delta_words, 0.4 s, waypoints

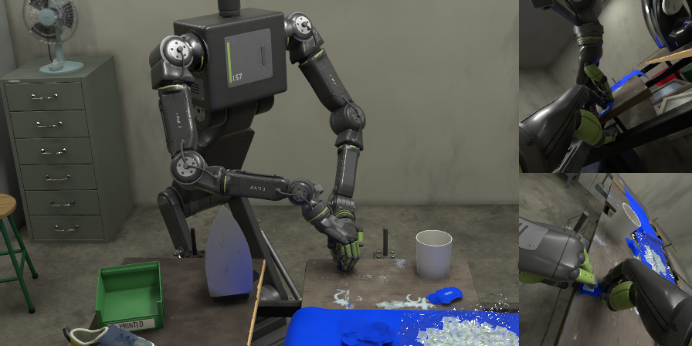R 165 928 1683, -1 100 -8, 95 -1 -32, 4, tips 15 37 124, 21 57 125, 4 56 125, -13 57 122, -28 59 109. L 172 953 1736, -1 71 -71, 1 71 71, 27, tips 15 -19 124, 15 -78 125, 6 -44 74, -10 -40 66, -21 -39 60. Camera 943, -2 37 93, 100 6 0

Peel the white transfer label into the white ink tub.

R left 2 down 6 tipaway 0 open 3t501497501i500499500m500500500l500500500 L up 2 away 4 tipnear 2 close 8t499496500i500508500r500500499l500500500
